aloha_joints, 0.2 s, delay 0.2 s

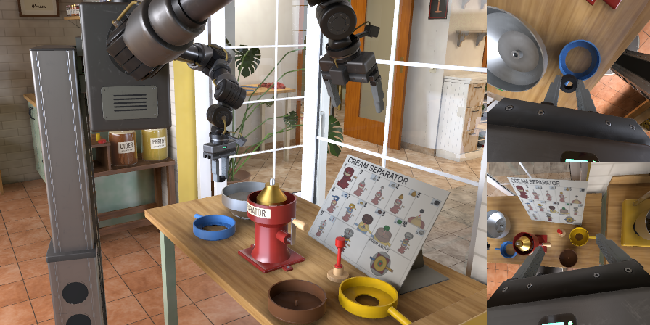R joints 132 49 -125 122 -53 3 132, 534 -273 514, 41 25 -88, 51 -86 0, 100. L joints 77 41 -115 129 -68 -29 117, 332 268 191, 0 0 -100, -84 -54 0, 29. Torso joints 915. Base. Camera 28 -1229 678, 24 93 -28, 97 -25 0
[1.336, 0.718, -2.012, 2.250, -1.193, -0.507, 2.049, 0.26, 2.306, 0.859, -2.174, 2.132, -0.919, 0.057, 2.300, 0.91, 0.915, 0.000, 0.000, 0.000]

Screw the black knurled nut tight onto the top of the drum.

[1.501, 0.436, -2.005, 2.211, -1.225, -0.324, 2.309, 0.01, 2.005, 1.056, -2.154, 2.259, -0.599, -0.220, 1.882, 0.91, 0.914, 0.000, 0.000, 0.000]
